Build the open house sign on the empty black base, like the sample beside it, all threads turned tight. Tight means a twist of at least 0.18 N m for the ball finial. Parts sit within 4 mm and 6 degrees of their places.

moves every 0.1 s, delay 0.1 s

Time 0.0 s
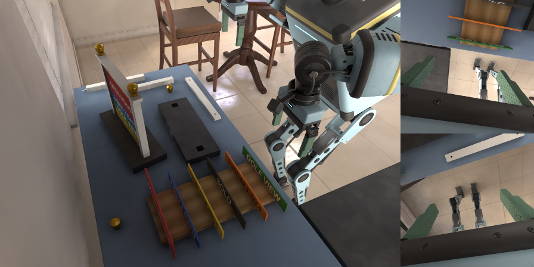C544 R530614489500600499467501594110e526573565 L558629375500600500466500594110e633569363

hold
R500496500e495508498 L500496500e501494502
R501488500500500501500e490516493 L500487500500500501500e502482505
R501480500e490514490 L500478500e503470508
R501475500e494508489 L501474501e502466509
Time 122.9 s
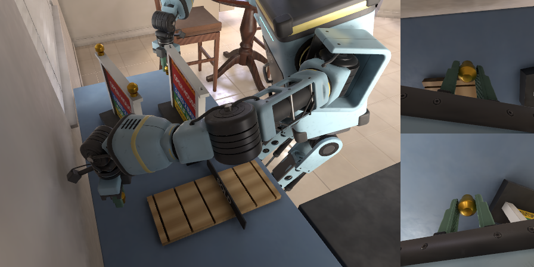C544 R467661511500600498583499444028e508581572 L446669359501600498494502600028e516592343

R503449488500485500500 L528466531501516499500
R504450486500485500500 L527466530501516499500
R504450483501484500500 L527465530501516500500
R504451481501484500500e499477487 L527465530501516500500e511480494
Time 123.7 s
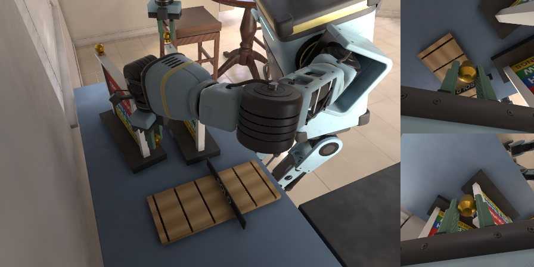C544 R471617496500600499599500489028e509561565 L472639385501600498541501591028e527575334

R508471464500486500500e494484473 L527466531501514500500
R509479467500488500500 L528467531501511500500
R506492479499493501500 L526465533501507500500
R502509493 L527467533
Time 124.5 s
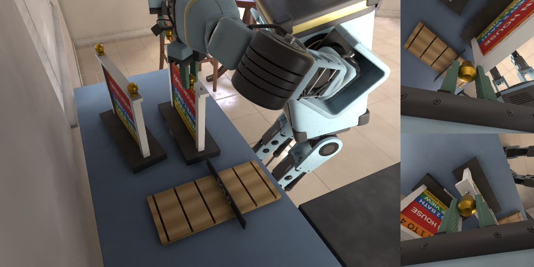C544 R475608481500600499600500510028e505555552 L496610413501600498559501581028e527558342

L513494516
L504507506501500500500
L500509501
hold
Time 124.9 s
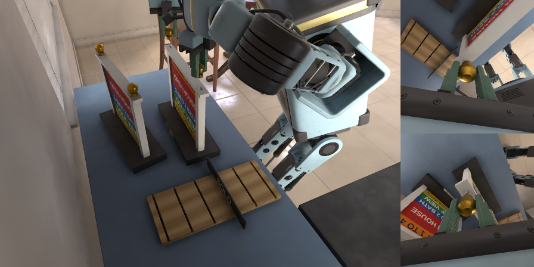C544 R475609481500600499600500510028e505555552 L501608419501600499559500581028e526554346

L500500500
hold
hold
R500503499 L501503498
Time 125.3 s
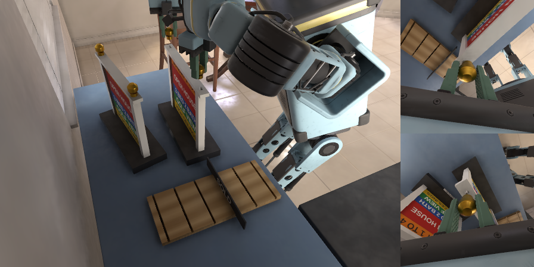C544 R475608481500600499600500510028e505555552 L501609419501600499559500581028e526555346

R500506499 L502506496499500500500
R500509499499500500500 L504510495
R500512499 L505513495499500500500
R500511500499500500500 L503512496499500500500
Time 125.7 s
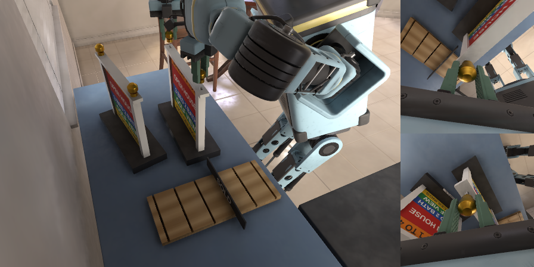C544 R475612480500600498600500510028e504556552 L502612417501600498559501581028e526556345

R500508502 L500509499
R500506502 L499506500
R500504501 L499504501
R500502501 L499502500
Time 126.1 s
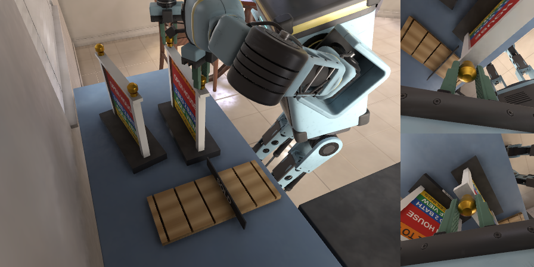C544 R475615481500600498600500510028e504559553 L502616416501600497559502581028e526558344

hold
hold
hold
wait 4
R500501499 L501500500
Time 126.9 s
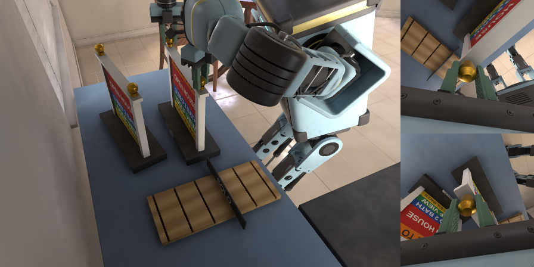C544 R475615481500600498600500510028e504559553 L502616416501600497559502581028e525558344

R500502499500503500500 L501501500500504500500
R500502499500520500500 L501501500500523499500e499502499
R501501500500539499500 L501501500500543499500
R500501500500547499500e505489498 L501502500500552499500
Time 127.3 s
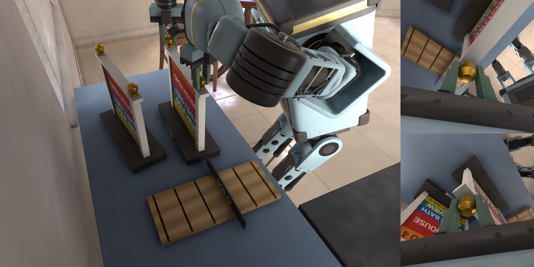C544 R475616480500600498599500488028e504558553 L502616416500600497577502564028e525558344

R500501500500548499500 L500502500500553498500e495511498
R501501500500549498500 L500502499501554498500
R501501500500548498500 L501502500500553498500
R500501500500548498500e506488496 L501502500500553498500e495511500
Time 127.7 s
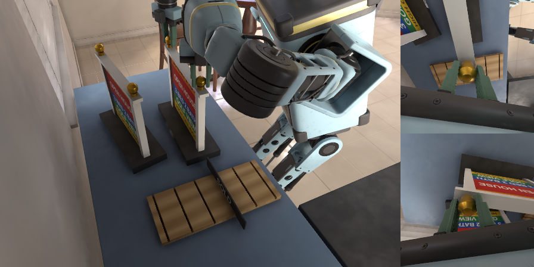C544 R475616481499600498565499424028e506553552 L502616416499600497599500488028e523563343

R500501500499548498500 L501502500500554497500
R501501500499548499500 L502502499500554497500
R500501499499549499500 L501502499500554498500e496510500
R500501499499549498500e502495498 L501502499499554498500
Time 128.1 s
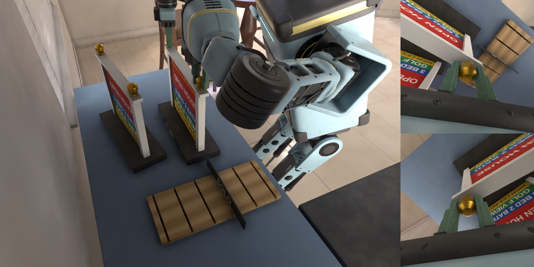C544 R475616481499600498498498400028e509548550 L502616417500600498559499419028e521569343

R500501500499549498500 L501502499499554498500
R499501500499548499500e500501501 L500502499499553498500
R500501500500548499500 L500502500499554499500
R500501500500548499500e499503501 L501502500500554499500e497509502
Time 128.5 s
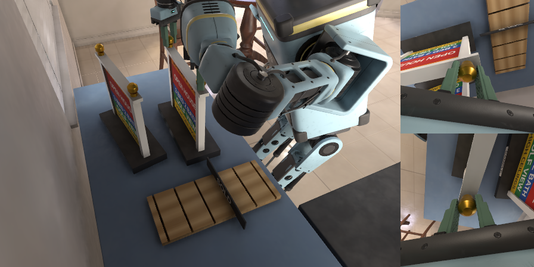C544 R475616481500600498430498428028e510546549 L502616416501600498481498402028e520573343

R500501500500545499500 L501502499500550499500
R500501500500529499500 L500502500500531499500
L500502500500511499500
hold
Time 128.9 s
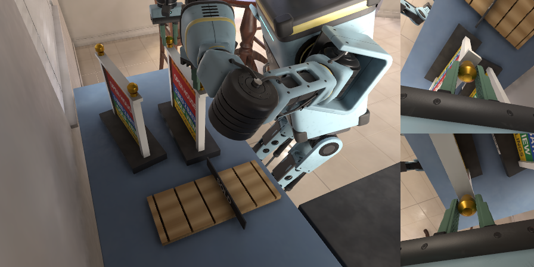C544 R475616480499600498404499473028e510545548 L502616416500600497430498428028e518576343

hold
R500501500500500499513 L500502500500499499513
hold
hold
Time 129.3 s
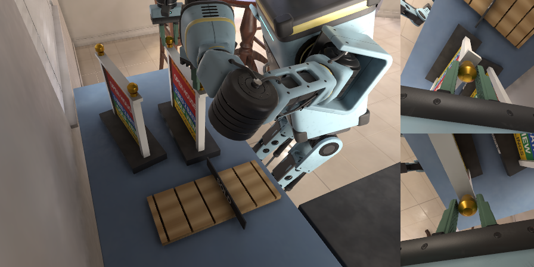C544 R475616480500600498403499474039e510545548 L502617416501600497430499429037e518576343

L500501500500500500500
R500499500500496500500 L501500500500497500500
R500500500500478500500 L501500500500479500500
R500500500500459501500 L500500500499460501500e503491499
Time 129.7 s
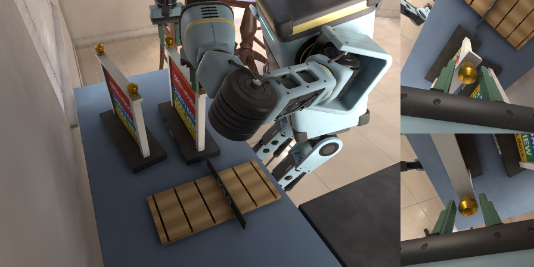C544 R475616480500600498406499467041e510545548 L502617416501600497435499424041e518577343

R500501500500451501500 L499500500499452501500
R501500501500450501500 L500500501500450501500
R500500500500450501500 L500500500500449501500e504491499
R500500500500450501500 L500500500499450500500
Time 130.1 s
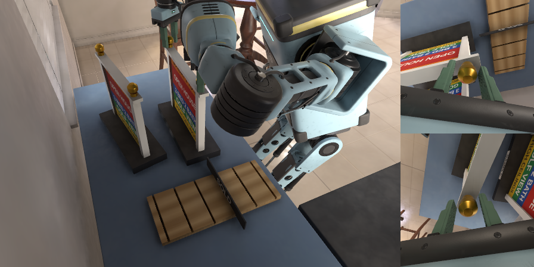C544 R475616481500600498452498412041e507551551 L502617416500600497502497400041e519573343

R500501500500449501500 L500500500499450500500e504487500
R500502500500449501500 L500501500500451501500
R500500500499450501500e496510503 L500499500500451501500
R500498500499450501500 L500499500500451501500
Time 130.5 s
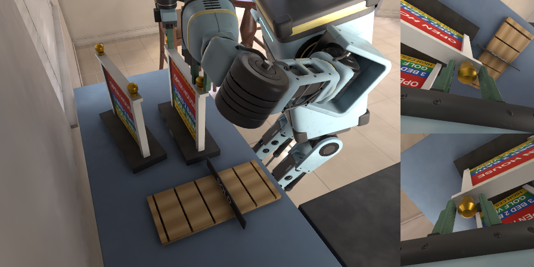C544 R475616481500600498528498404041e504557553 L502617416501600497570498429041e521569343

R500500500500450501500 L500500500499450501500
R500502500500451501500 L500501500499451500500e503491501
R500500499500450501500 L500500500500451500500
R500500500500450501500e497507500 L500500500500450501500e505489501
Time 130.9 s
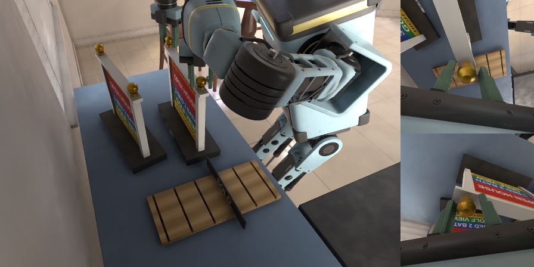C544 R475616481500600497586499450041e503562554 L502617416501600497600499497041e523564343

R500501500500450501500 L500500500499450501500
R500500500500450501500 L500499501500451500500
R500501500500449501500 L500500501500451500500e505489502
R500500500500450501500e497507499 L499500499499451501500
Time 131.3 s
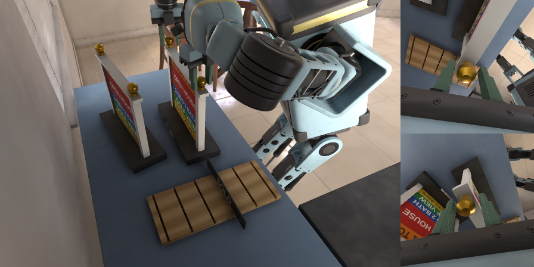C544 R475616481500600498597501524041e501566554 L502617417501600497574501567041e524560344

R500500500500450501500 L500500500499450501500
R500499500500449501500 L500499500500450501500
R500501500500450501500e498507500 L500500500500451501500e506488503
R500500500500450501500 L500500500500451501500
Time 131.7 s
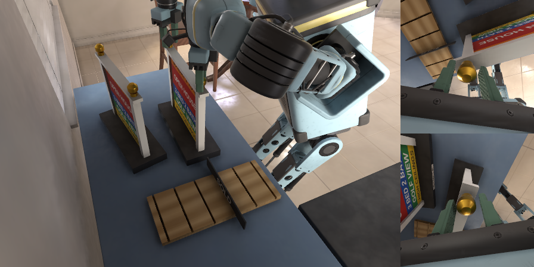C544 R475616481500600498552502585041e500570554 L502617416501600497507503600041e527555345

R500499500500450501500 L500500500500450501500e506487504
R500501500500450500492 L500500500500450500492
R500500500500449501500 L500500500500450500500e502495502
R500502500500456501492 L500501500500457501492
